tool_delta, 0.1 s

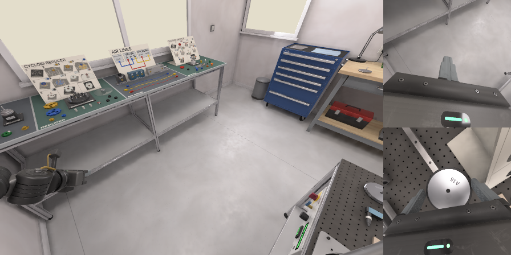R 841 616 17, 16 88 -46, -94 0 -33, 110. L -427 536 343, 2 74 67, 100 0 -3, 0. Base. Camera 1478, 0 65 76, 100 0 0

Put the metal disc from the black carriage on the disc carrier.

R499500501500500500500 L500500500
